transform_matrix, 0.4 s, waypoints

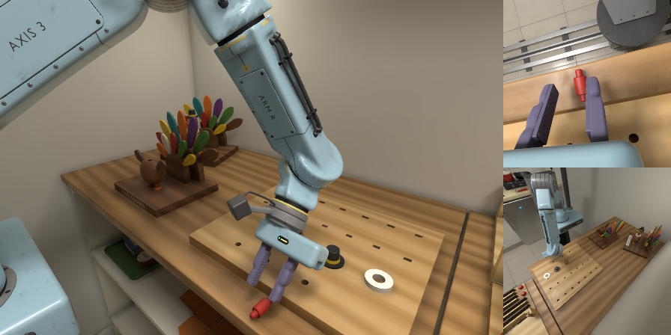R 383 -275 54, -64 3 -77, 5 100 0, 33. Base. Camera 145 -482 363, 69 62 -38, 66 -75 -1
matrix: -0.765 0.051 -0.641 0.383 0.040 0.999 0.031 -0.275 0.642 -0.002 -0.767 0.054; gripper: 0.033
base: 0.000 0.000 0.000

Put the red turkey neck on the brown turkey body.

matrix: -0.771 0.043 -0.636 0.384 0.036 0.999 0.024 -0.280 0.636 -0.005 -0.772 0.018
